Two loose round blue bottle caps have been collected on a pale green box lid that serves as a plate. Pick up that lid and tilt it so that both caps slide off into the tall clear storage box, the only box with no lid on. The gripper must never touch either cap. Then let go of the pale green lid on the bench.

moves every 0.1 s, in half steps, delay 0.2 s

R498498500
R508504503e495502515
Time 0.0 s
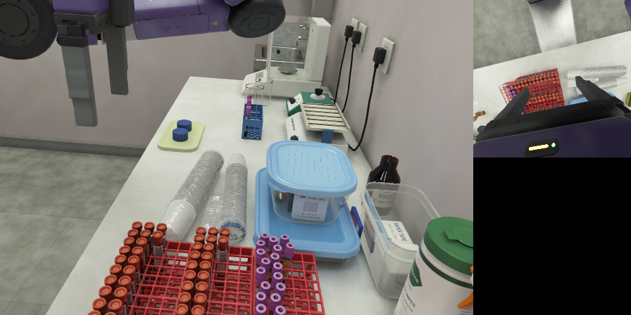C528 R456549366500600500506500600110e507517425

R523514510500498500500e488508545
R543526522500494500500e473510581
R563538534500492500500e455510612
R571546545500492500500e439508633
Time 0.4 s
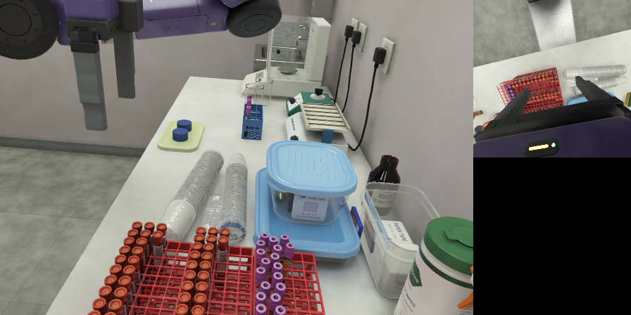C528 R464554370499600500503500600110e504518434

R573550558498490498500
R569550567498488498500
R562550572500488498500
R555548579500488498500e420554585
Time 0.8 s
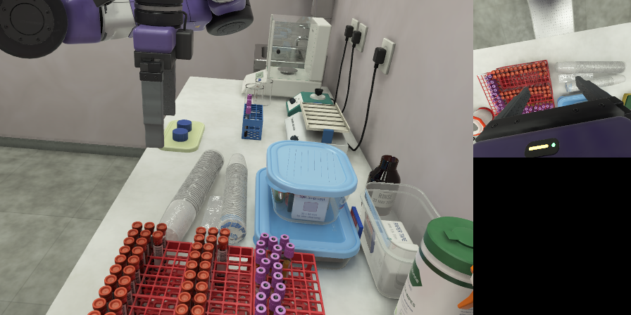C528 R477564381499600500496500600110e491528459

R548544586500488498500e407526587
R540542593502488498500e399510587
R534540595502488498500e397508577
R527536598500488498500e393510566
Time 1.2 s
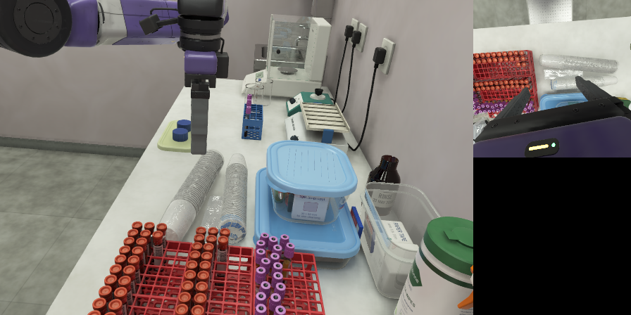C528 R488574400499600500487500599110e471537477

R521532599500488498500e392506558
R514530602500488498500e394502546
R510530603500488498500e396494538
R504528604502488498500e399482533
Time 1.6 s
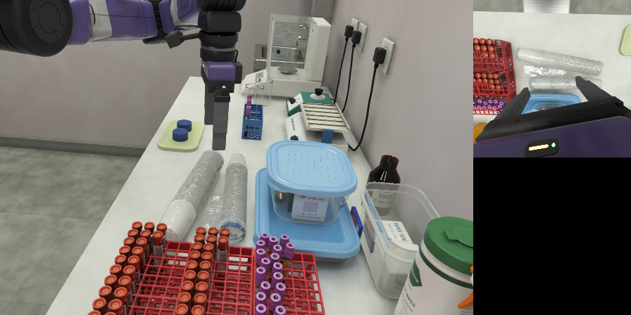C528 R493583425500600499477501597110e448538490

R500524604502488498500e402466527
R495520605500488500500e409460518
R493520606500490500500e412480513
R491520606502490498500
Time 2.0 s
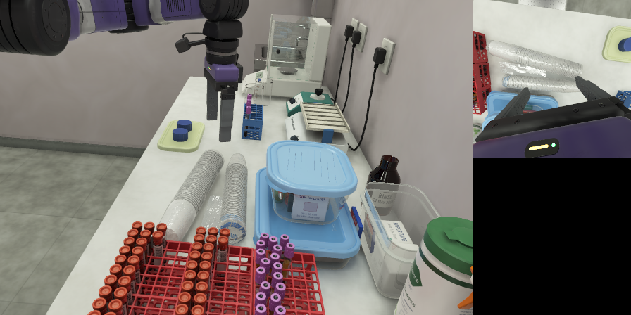C528 R493589449499600499469500595110e426533496

R489520604502488498500
R487522603502488500500
R487526603502490500500
R488532601500490498500
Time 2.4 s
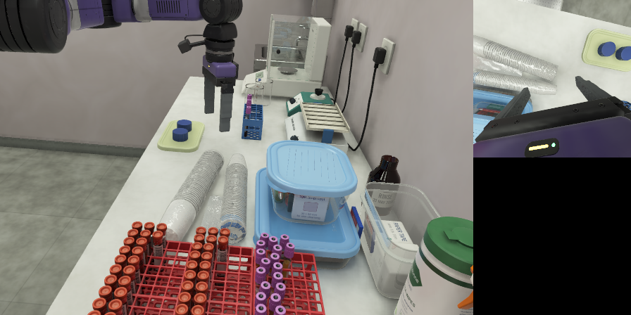C528 R491595472499600500461500592110e411534496

R486536599500490498500e467524494
R488538599502490500500
R489542598502490500500
R490546592502490498500
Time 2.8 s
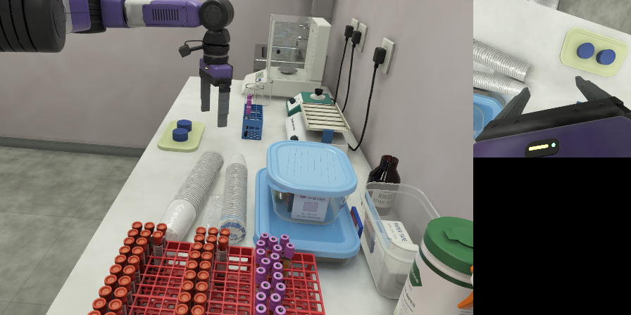C528 R488603495500600499454501589110e403538495

R491546586502490498500
R492540568502492500500
R496528546
R498514524502498498500
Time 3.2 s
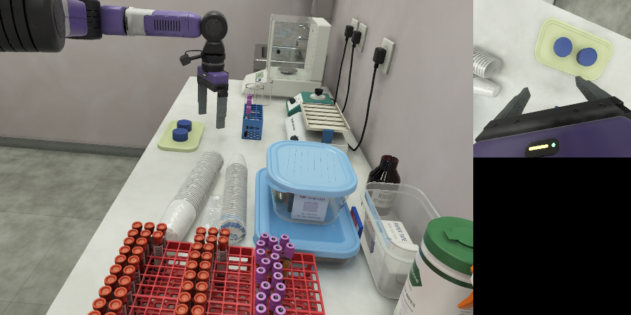C528 R486613511500600499449501586110e402541495

R499502508
R500498500
hold
hold
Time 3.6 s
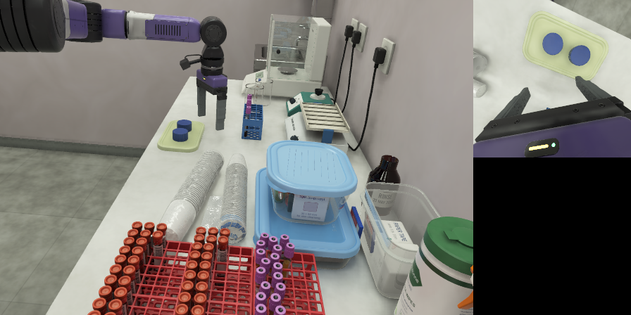C528 R486615514500600500448500586110e402542495

hold
R498496498
R499494496
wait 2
R500496498
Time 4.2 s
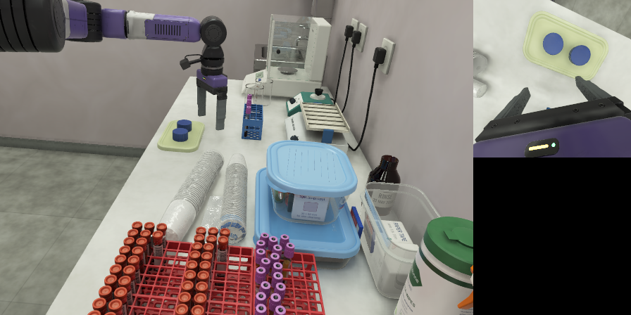C528 R486614514500600500448500586110e402542495

hold
R500496498500496500500e502506500
R498498498500472500500e502514498
R498498498500444500500
R498496500500418500500
R500498498500402500500
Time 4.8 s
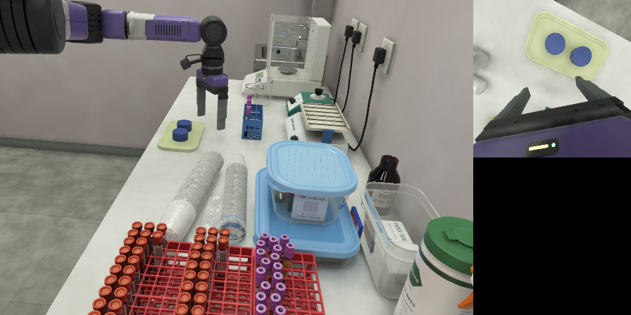C528 R486614514500600500431500573110e402544494

R500498498500394500500e503520496
R500498498500392500500
R498498498500392500500
R498496498500392500500e503522494
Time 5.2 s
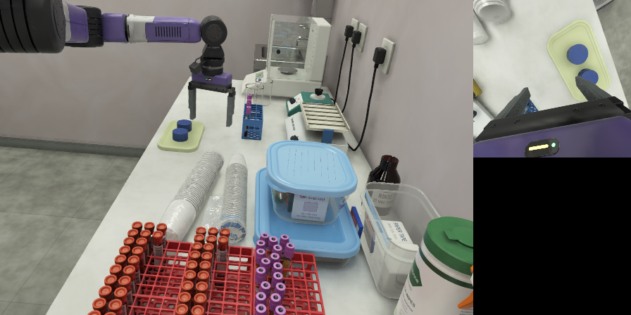C528 R486614514500600500401500514110e403548494

R498496498500392500500
R500498498500392500500
R500498498500392500500
R500498498500394500500e505526493
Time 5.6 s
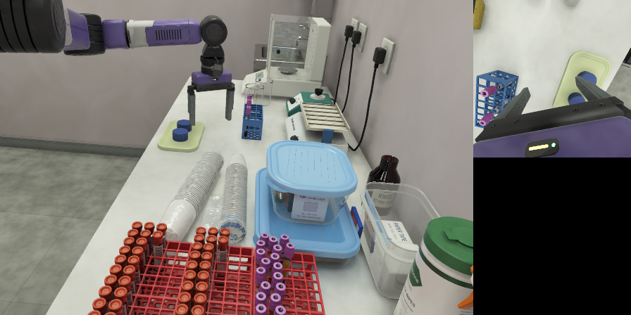C528 R486614514500600500422500437110e403552492

R498498500500410500500
R498500500500430500500
R498514500500462500500
R496532499500488500500
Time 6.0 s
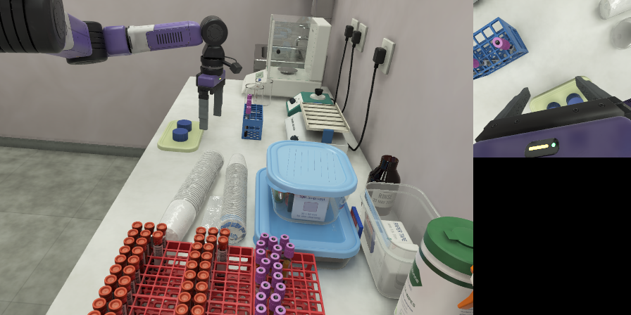C528 R486615514500600500489500401110e404556491

R494548501
R491554503
R487542502
R479526502
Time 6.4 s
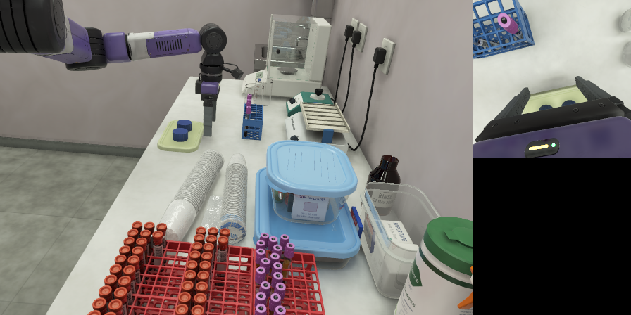C528 R484624514500600500495500400110e403561489

R469510501
R460500499e463512489
R453498500
R449498501
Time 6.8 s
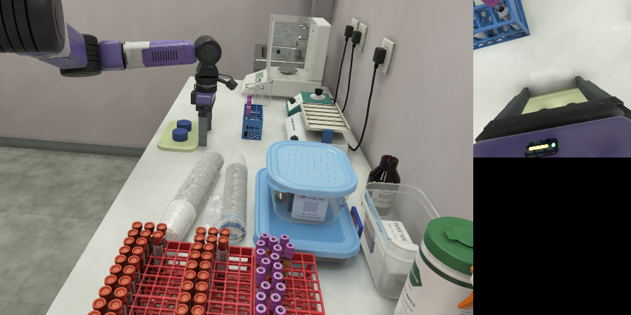C528 R479628515500600500494500400110e397564487

R447496503
R449496503
R455496502500498500500
R465496500
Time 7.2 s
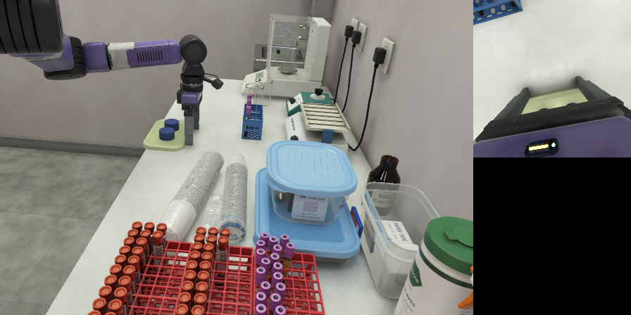C528 R467628516500600500494500400110e388564485

R482494499
R496488499
R504480499
R509476497
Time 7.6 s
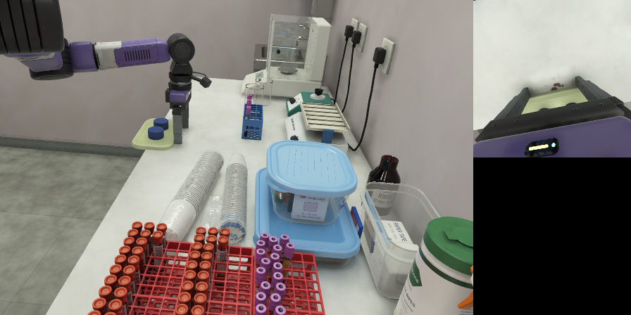C528 R463628516500600500495500400110e384564484

R507482497
hold
hold
hold
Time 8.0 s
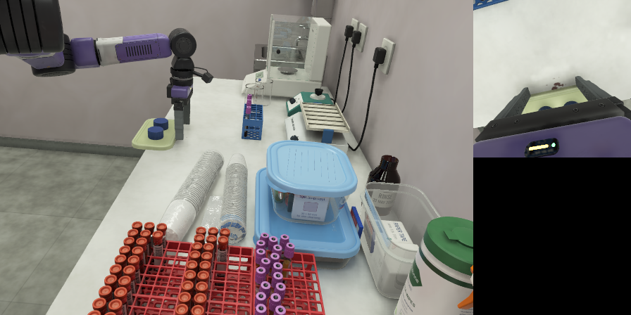C528 R464624516500600500495500400110e385562485

hold
hold
R498498500
hold
hold
R500498498
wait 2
R498490498e500498498
R498478498e500486498
R500466498e500470498
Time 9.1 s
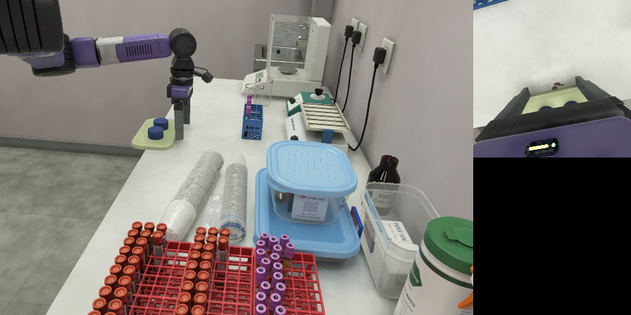C528 R464624516500600500495500400110e385562484

R500456498e502458500
R500446498e500452502
R498446498e500454502
R498454498e500458500
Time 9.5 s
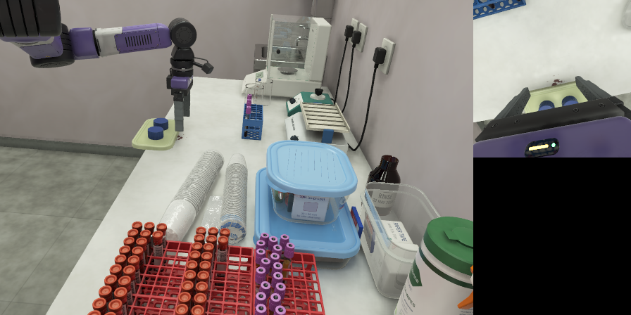C528 R464615516500600500495500400110e385554485

R500458500e500460500
R500458500e500460500
R500456498e500460500
R498456498e500460500
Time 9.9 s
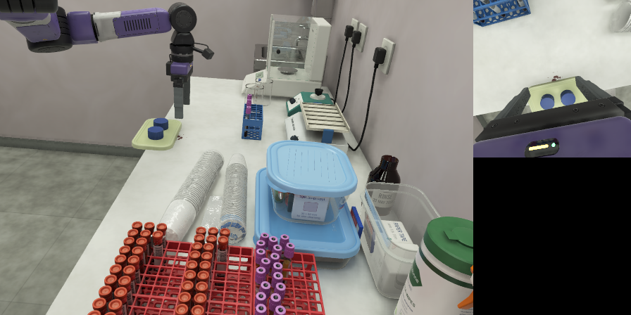C528 R464605516500600500495500400110e385545485

R498458498e500460500
R500458498e500460500
R500458498e500460500
R500460498e500460500
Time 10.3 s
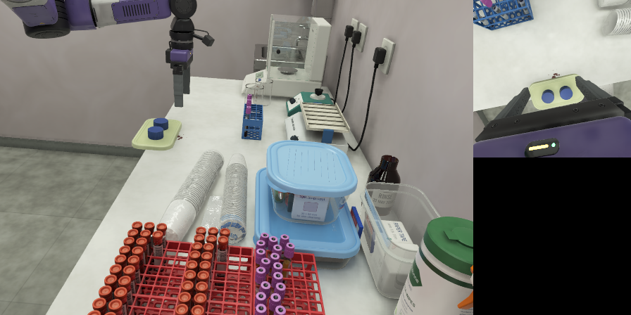C528 R464595516500600500495500400110e385536485

R498460498e500462500
R498466498e500466498
R498478498e501474496
hold
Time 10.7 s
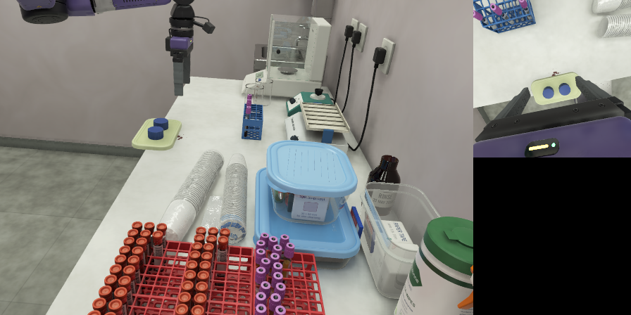C528 R464588516500600500495500400110e385527484

hold
hold
R500494498
hold
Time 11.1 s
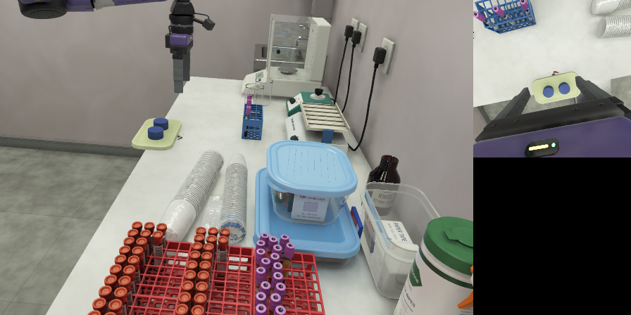C528 R464588516500600500495500400110e385526484

hold
R499498494497494495500
R497498491494486491495
R496498491492478486500
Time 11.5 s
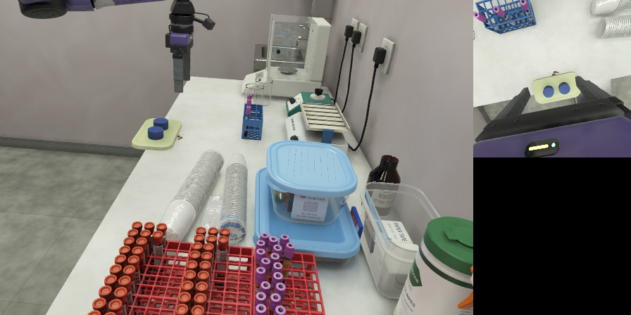C528 R464587516501600499497499400110e384526484

R494500491489474482493
R490500488487474479500
R488500490487472479497
R485502491487472479500
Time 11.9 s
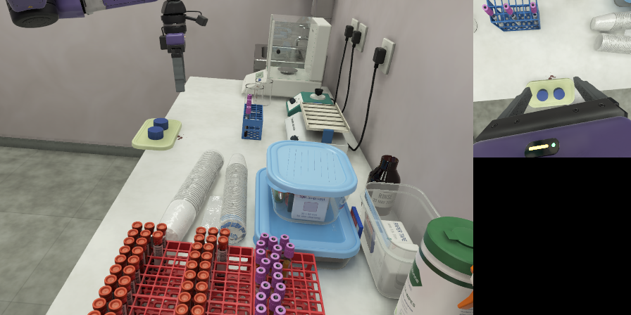C528 R462588514515599492514490401102e378532478

R483502493488474477497
R481502493488474477500
R479502494488474477497
R476502496485474479500
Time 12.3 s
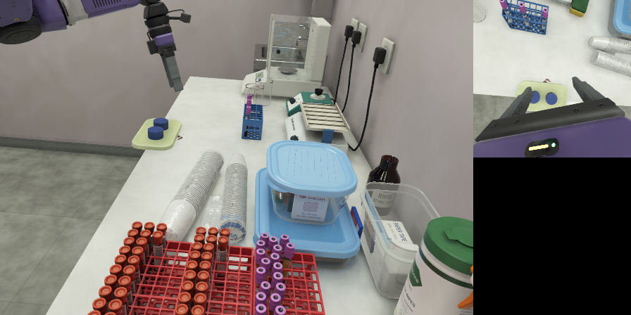C528 R458589512535593488533476409093e370540469

R476502496485474479497
R474504495488474477500
R474504497488474477497
R472504497488476477500e490544441
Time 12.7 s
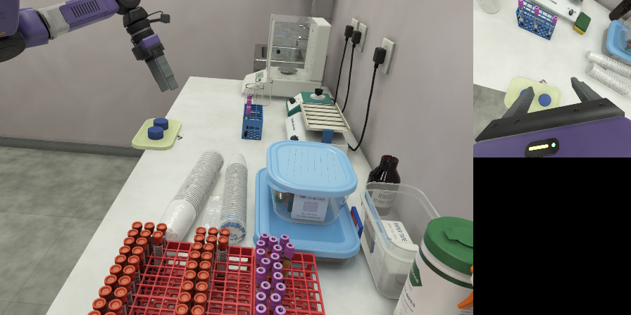C528 R453590512553584488545460420087e365549457

R472504499488476477497
R472506499488474477500
R469506501488474477497
R470508499488476477500
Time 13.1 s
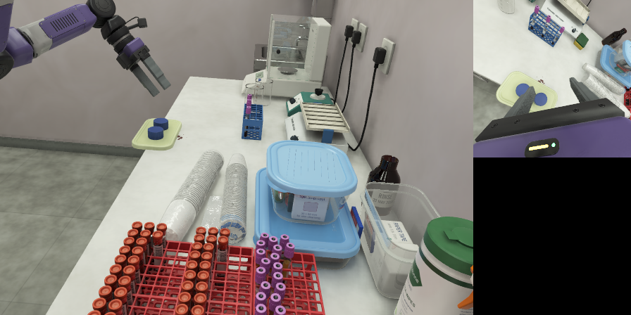C528 R448592512567574491550447432084e363558444

R469508501488476477497
R469508501486476475500
R469510503488476476497e530538448
R469510503488476477500e562552450
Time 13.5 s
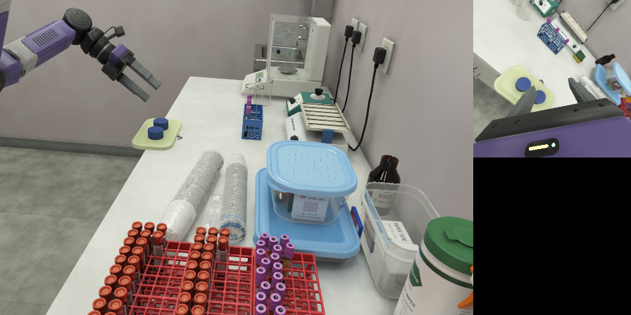C528 R441594512580560498551431448078e365565432

R469512501488476477497e583556456
R470516499488476477500e582546462
R467518500488476477497e568534470
R469518501488476476500e555524475
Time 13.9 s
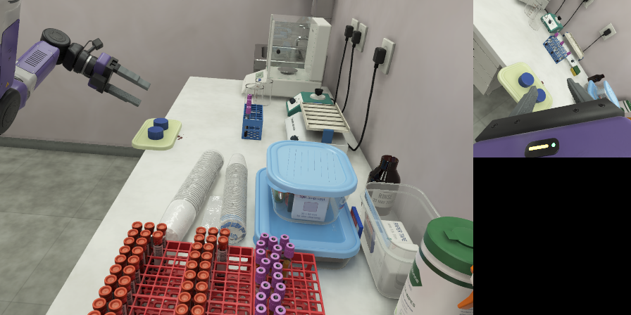C528 R434597513589545510545419463072e380576422

R470520499488476476496e547518478
R470522499488476476500e542514481
R472524499488478476497e538512482
R476526498488478476500e533510486
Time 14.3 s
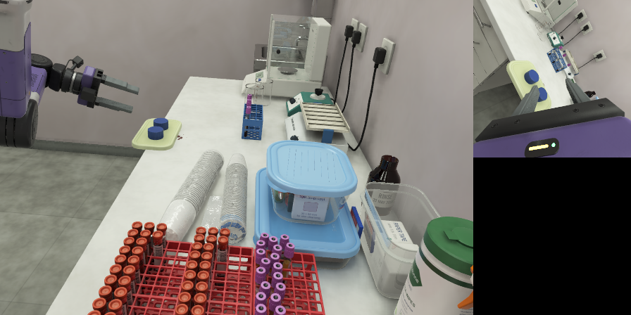C528 R427602513593529523534408479065e392580417

R476530496489478474496e533510486
R478534496489478474500e531508487
R483538495490478474496e528506489
R485542491490478474500e524504490
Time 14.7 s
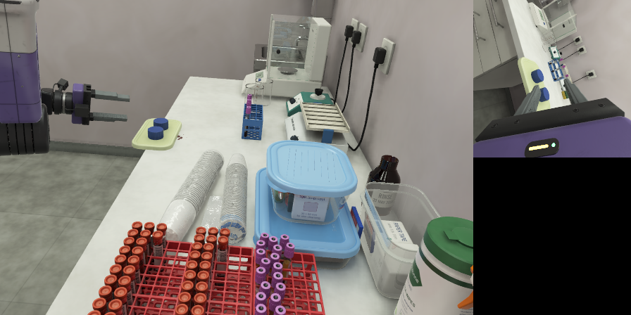C528 R422609513592513537517402492058e399582414

R492548486491480472495e519504493
R499556484493482470500e514502499
R505558483493484472497
R509548485496488479500
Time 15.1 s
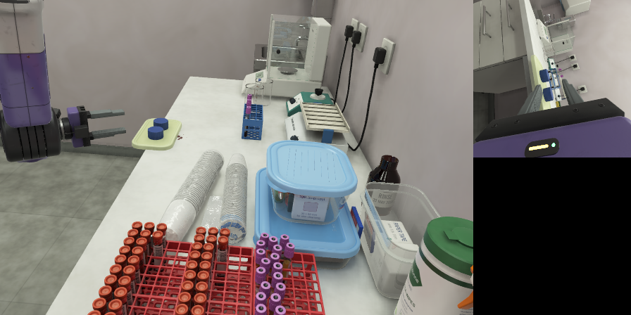C528 R420622510585494552493400499046e403583413

R508534487498492487500
R505516493499498494500
hold
R500498500
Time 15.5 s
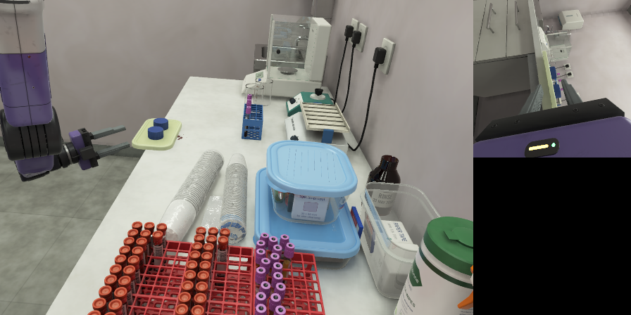C528 R422628508582487556484401500046e402583414

hold
R504498501500500500497
R513496508
R524494514
R537492523500500500494
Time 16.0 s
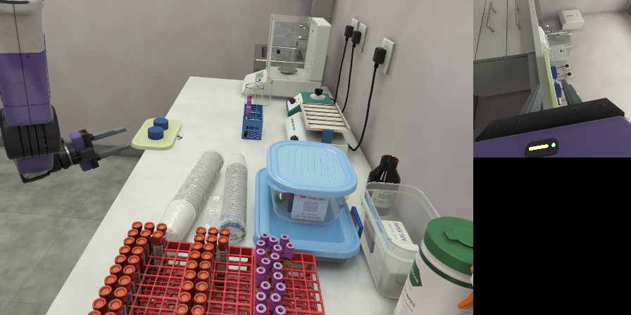C528 R423628508582487556484401500043e402583414

R544490528500498500488
R545490531
R544492526
R533492522
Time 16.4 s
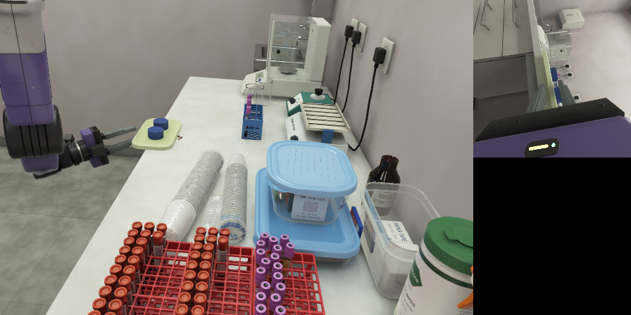C528 R432627514582487556484401500031e404583415

R522494514
hold
R502498500500500500497
R498498498500500500469
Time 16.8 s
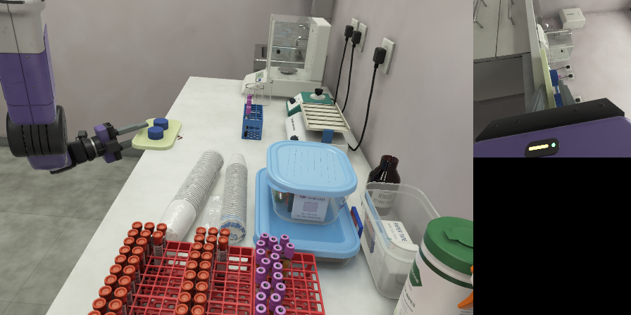C528 R437626518582487556484401500031e405583416

hold
hold
hold
hold
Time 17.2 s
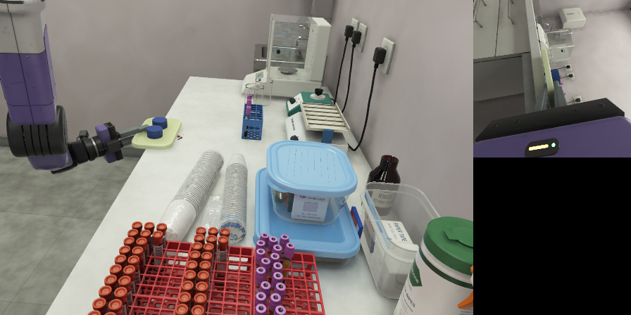C528 R437626518582487556484401500011e405583416

R500488500
R500476500
R498464500
R498454498
R500456498
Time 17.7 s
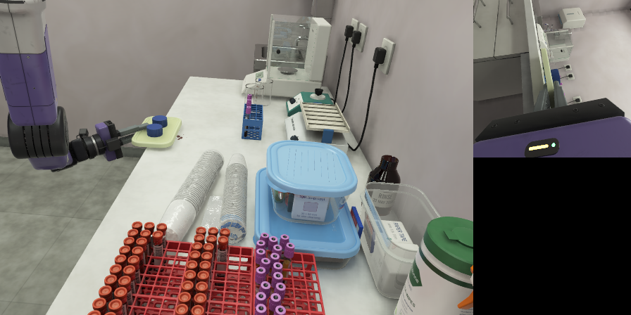C528 R437622518582487556484401501011e407584413

R500464498
R500478500
hold
hold
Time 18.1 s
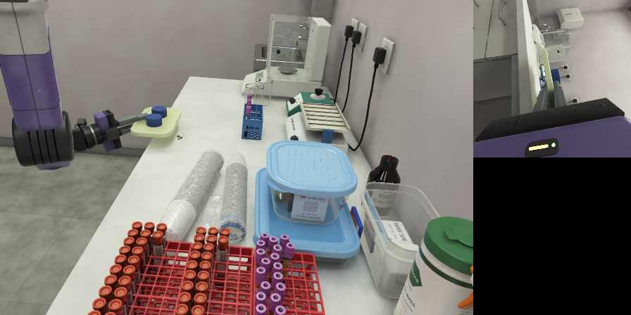C528 R437614518582487556484401501011e411584410

hold
hold
R503486496
R507472495
R514458492500502502500
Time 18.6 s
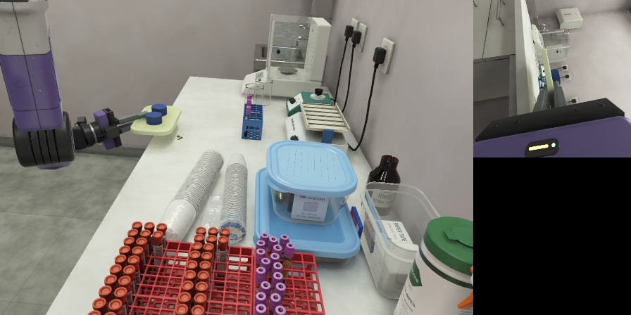C528 R437614518582487556484401500011e411584409

R520444491499506504500
R533432488501510504500
R544424483501516504500
R555422477501522504500
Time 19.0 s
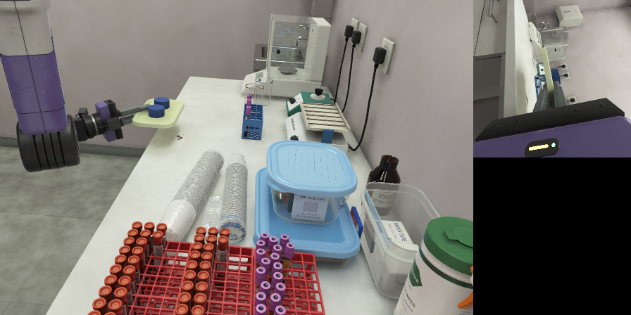C528 R441604517584490554487401502011e416585405

R564424473502526502500
R573430464502528500500
R581434456502530500500
R584442450502526500500
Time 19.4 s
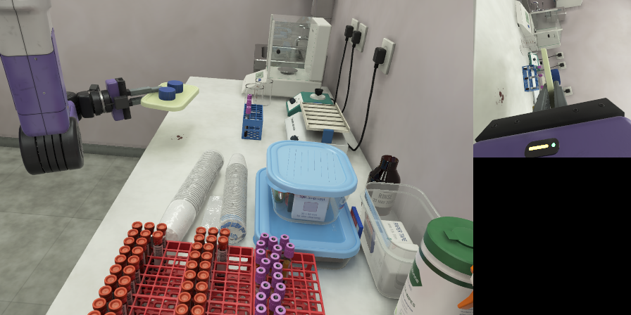C528 R456587510593492536491400503010e417585404

R585450444500522500500
R585458436500518500500
R580462431502514500500e538496458
R576466426
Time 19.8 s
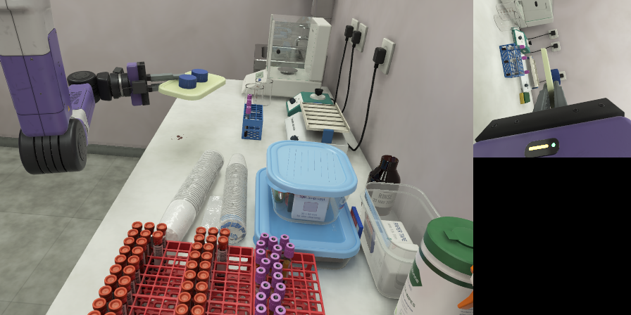C528 R473577500597493521492400504010e420584401

R575470424502502500500
R572474417502498502500
R566476418502494502500e558472403
R564480416500490502500e560460393
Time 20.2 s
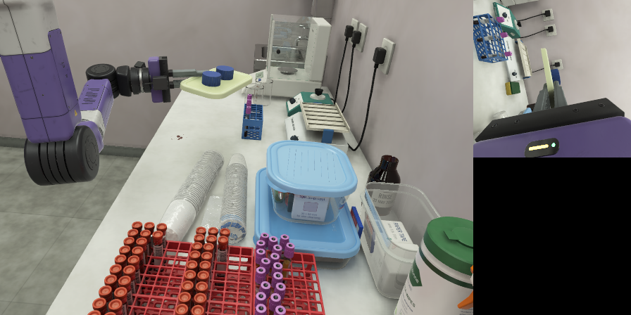C528 R490570484598494517494400503010e431582385

R562482414500488500500e555448386
R560484413502488502500e550436381
R558486413502486502500e542422380
R557488411502486502500e534410378
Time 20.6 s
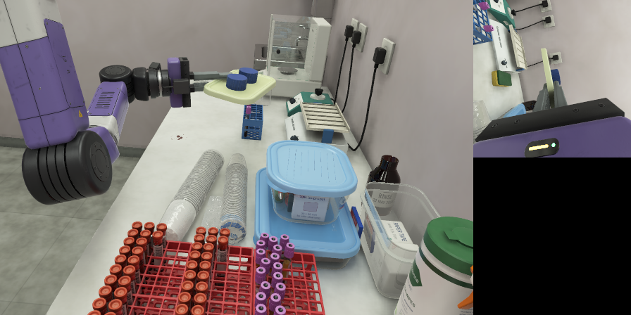C528 R504567466597496525495400502010e443570360

R557490411502484502500e525398383
R554490412501484504500e514392389
R555492410501484504500e504388401
R555492410499486504500e497388414
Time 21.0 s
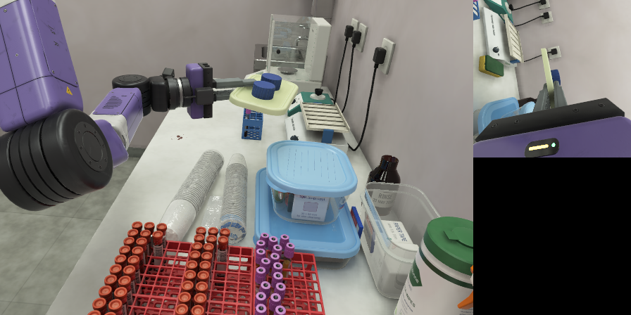C528 R517565446593498536498400501011e449549335

R555494408499486504500
R553494410501486504500e448426440
R553496410501488504500e415466454
R553496408501490504500e399500472
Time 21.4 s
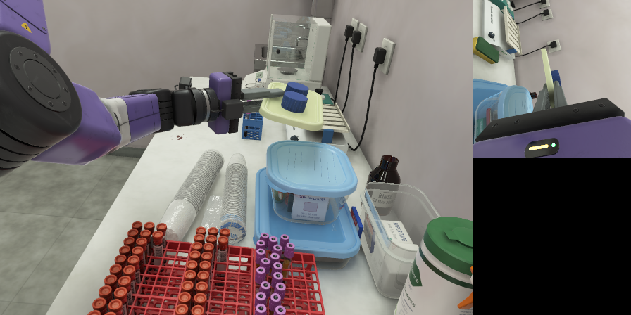C528 R530564424588502548502400500010e444527318

R553498410499490504500e406522489
R548500415499494504500e440510493
R542500424501496506500
R535500439e508468487
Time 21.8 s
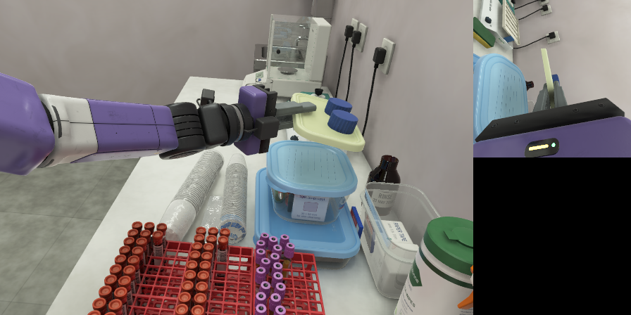C528 R541563407584504554505400500010e426528314

R529498450500500502500e514470490
R521498465500500502500e511478494
R512498478e509484496
R506498489e502496498
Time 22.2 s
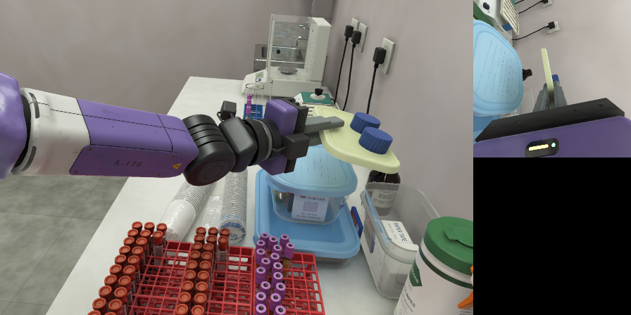C528 R548564393583507555508400500010e429521312

hold
R500496502500500500500
hold
R500498502
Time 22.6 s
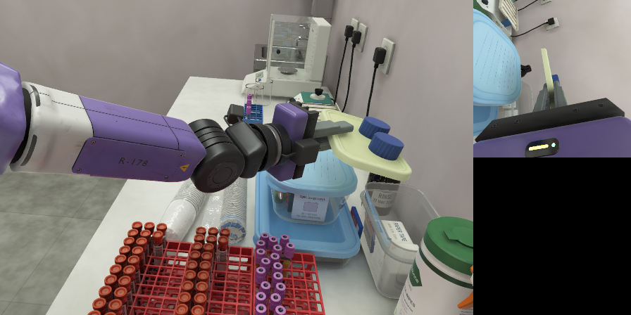C528 R550564391583507555509400500010e429521312

R504506501501500506500e500506502
R510514502501500514500e499512504
R518524503502500525500e496526509
R524528504502500533500e491548519
